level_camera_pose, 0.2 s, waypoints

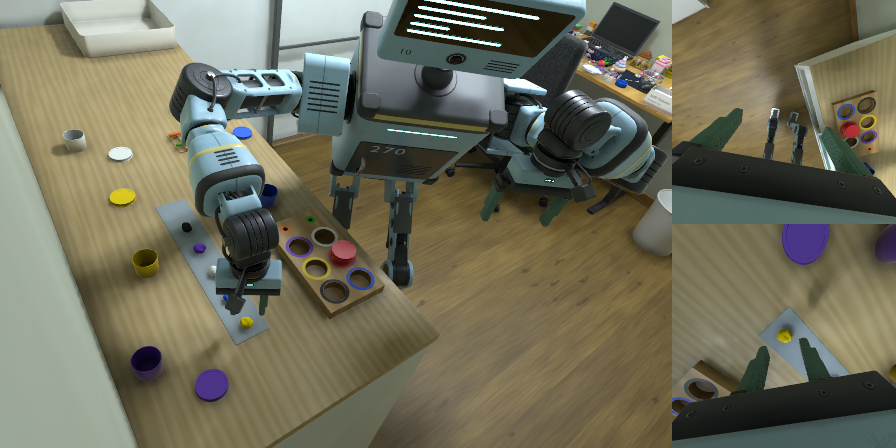R -53 728 484, 0 100 0, -100 0 -10, 42. L 424 510 593, 0 100 0, -100 0 -5, 110. Base. Camera 791, 11 70 71, 99 -16 0
R487682371500600500400500490042 L606627398500600500400500495110 B500500500

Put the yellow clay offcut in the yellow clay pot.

R487682371499600500400499490042
